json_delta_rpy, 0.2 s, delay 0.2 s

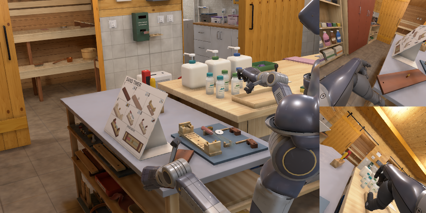R 498 -688 1030, 54 -46 -70, 61 -35 71, 29, tips 16 16 107, 16 77 108, 6 44 74, -10 40 66, -22 39 60. L 559 -12 858, 15 -75 -65, -98 -20 0, 72, tips 15 12 123, 15 -106 124, 6 -43 74, -10 -40 66, -21 -39 60. Base. Camera -52 979 1494, 49 -82 -31, -86 -50 -5

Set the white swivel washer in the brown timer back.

{"right": {"position": {"x": 15.4, "y": 18.3, "z": -30.1}, "rotation": {"roll": 1.3, "pitch": 5.5, "yaw": 5.9}}, "left": {"position": {"x": -0.2, "y": 0.0, "z": -1.2}, "rotation": {"roll": 0.1, "pitch": -0.1, "yaw": 0.0}}}
